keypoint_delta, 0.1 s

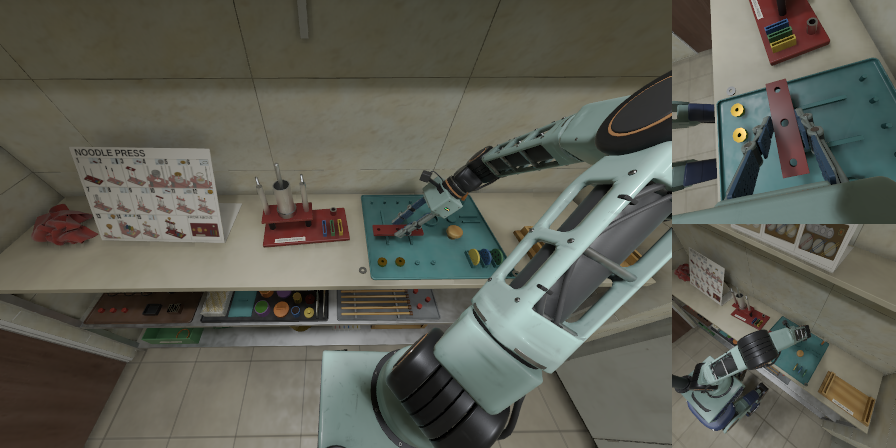R 206 548 464, -57 82 -1, -1 0 100, 39. Base. Camera 616, 0 76 65, 100 0 0

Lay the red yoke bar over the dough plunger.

R463471501500500506500500490 B500500500
